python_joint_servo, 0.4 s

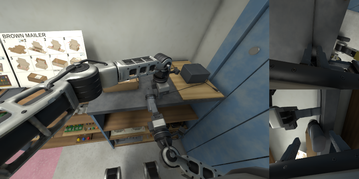R joints -14 34 -50 125 -81 -57 166, 368 -133 841, 100 1 0, 1 -25 -97, 78. L joints 82 -21 -94 47 -92 76 -22, 440 -193 833, 0 -16 -99, -100 0 0, 14. Torso joints 359. Base. Camera 119 -10 1233, 69 -9 -72, -13 -99 0
right.servo_j([-0.240, 0.589, -0.873, 2.178, -1.413, -0.992, 2.899])
right.gripper.move(0.078)
left.servo_j([1.423, -0.360, -1.640, 0.829, -1.602, 1.320, -0.383])
left.gripper.move(0.014)
torso.move(0.359)
base.move(0.000, 0.000, 0.000)

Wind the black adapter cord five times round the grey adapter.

right.servo_j([-0.207, 0.612, -0.917, 2.175, -1.404, -1.035, 2.221])
left.servo_j([1.420, -0.362, -1.641, 0.825, -1.603, 1.318, -0.386])
left.gripper.move(0.015)
